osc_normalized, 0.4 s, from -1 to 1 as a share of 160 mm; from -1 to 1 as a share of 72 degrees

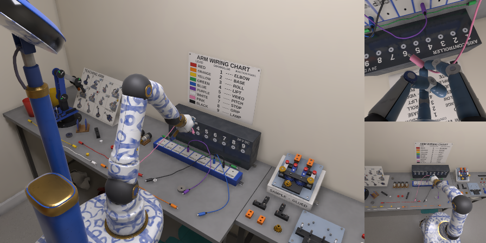R 615 122 1043, 74 16 -65, 34 74 58, 14, tips 0 29 102, 9 2 144, -8 1 143. Base. Camera -380 -598 1841, 67 52 -53, 62 -79 1

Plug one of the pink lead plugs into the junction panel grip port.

[0.281, -0.305, -0.348, 0.392, -0.072, -0.148, 1.00, 0.000, 0.000, 0.000, 0.000, 0.000, 0.000, 0.000, 0.000, 0.000, 0.000, 0.000, 0.000]
